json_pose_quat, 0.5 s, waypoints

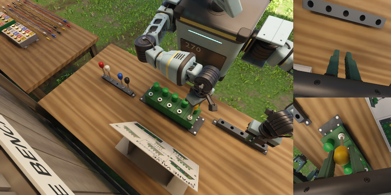R 404 126 241, -1 1 -100, 93 -37 -1, 30. L 374 408 170, 0 -1 -100, 1 100 -1, 14. Base. Camera 811 170 904, -41 -33 -85, -59 81 -3
{"right": {"position": [0.404, 0.126, 0.241], "rotation": [0.006, -0.828, -0.561, 0.001], "gripper": 0.030}, "left": {"position": [0.374, 0.408, 0.170], "rotation": [0.001, 0.003, 1.000, -0.004], "gripper": 0.014}, "base": [0.000, 0.000, 0.000]}

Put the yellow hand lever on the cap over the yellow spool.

{"right": {"position": [0.404, 0.126, 0.235], "rotation": [0.008, -0.858, -0.513, 0.001], "gripper": 0.000}, "left": {"rotation": [-0.006, 0.007, 1.000, -0.003]}}
